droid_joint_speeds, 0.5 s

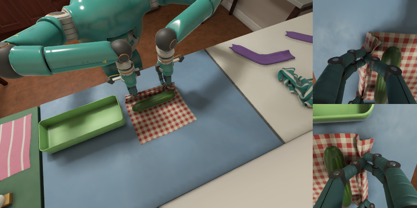R joints 138 66 -93 118 107 -79 -91, 449 -112 827, -1 0 -100, -98 19 1, 0, tips 0 -6 147, 12 5 147, -12 4 147. L joints 132 51 -85 102 -76 84 69, 487 37 825, -1 1 -100, 98 -18 -1, 0, tips 0 6 146, 12 -6 147, -12 -5 147. Torso joints 298. Base. Camera 841 -221 1400, -43 24 -87, 55 83 -4

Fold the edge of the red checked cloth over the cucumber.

[0.03, -0.04, -0.01, -0.38, 0.08, -0.11, -0.32, 1.00, 0.000, 0.000, 0.000, 0.000, 0.000, 0.000, 0.000, 0.000, 0.000, 0.04, -0.15, 0.03, -0.48, 0.04, 0.13, -0.31, 1.00, 0.000, 0.000, 0.000, 0.000, 0.000, 0.000, 0.000, 0.000, 0.000, 0.000, 0.000, 0.000, 0.000]
